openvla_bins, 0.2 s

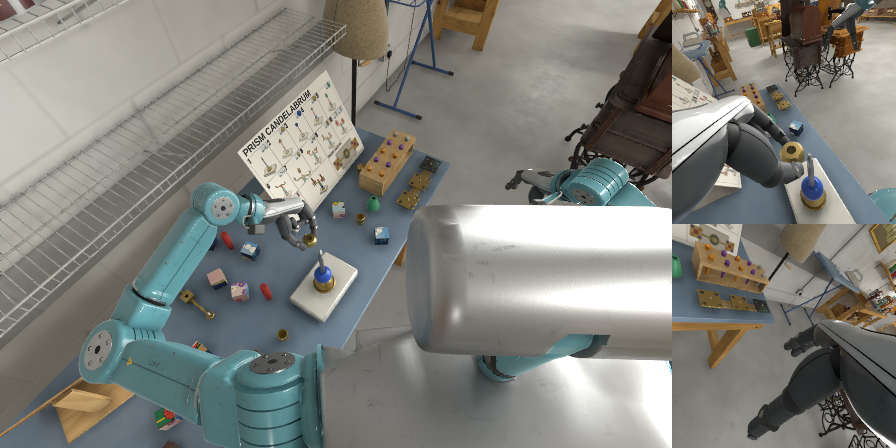R 451 -49 832, 3 56 83, -9 -82 56, 96, tips 15 -12 123, 21 106 124, 4 106 125. L -62 30 750, 44 71 55, -56 70 -45, 15, tips 15 -25 124, 15 -66 125, 7 -44 63. Base. Camera 875, -3 -56 -83

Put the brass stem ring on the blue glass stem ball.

128 128 128 128 128 128 255 128 128 128 128 128 128 128 128 128 139 134 126 128 128 128 1 128 128 128 128 128 128 128 128 128 128 128 128
